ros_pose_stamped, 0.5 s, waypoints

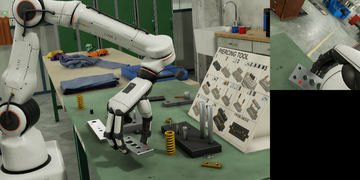R 380 -268 63, 0 0 -100, -97 -23 0, 48, tips 22 31 177, 34 100 178, 8 100 178, -14 59 80, -31 59 72. Base. Camera 127 -1206 469, 27 93 -24, 95 -30 -9
pose: {position: {x: 0.3798, y: -0.2678, z: 0.0626}, orientation: {x: 0.785, y: -0.619, z: 0.000, w: 0.001}}
gripper: {position: 0.0477}
thumb: {thumb_x: 0.0216, thumb_y: 0.0309, thumb_z: 0.1766}
index: {index_x: 0.0336, index_y: 0.0999, index_z: 0.1780}
middle: {middle_x: 0.0085, middle_y: 0.1000, middle_z: 0.1777}
ring: {ring_x: -0.0139, ring_y: 0.0595, ring_z: 0.0800}
little: {little_x: -0.0310, little_y: 0.0591, little_z: 0.0724}
base: {forward: 0.0000, left: 0.0000, turn_left: 0.000}

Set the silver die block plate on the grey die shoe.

pose: {position: {x: 0.3902, y: -0.2224, z: 0.0851}, orientation: {x: 0.886, y: -0.464, z: 0.000, w: 0.002}}
gripper: {position: 0.0330}
thumb: {thumb_x: 0.0246, thumb_y: 0.0656, thumb_z: 0.1670}
index: {index_x: 0.0317, index_y: 0.0815, index_z: 0.1732}
middle: {middle_x: 0.0079, middle_y: 0.0835, middle_z: 0.1719}
ring: {ring_x: -0.0144, ring_y: 0.0611, ring_z: 0.0792}
little: {little_x: -0.0304, little_y: 0.0591, little_z: 0.0721}
base: {forward: -0.0001, left: -0.0001, turn_left: 0.000}
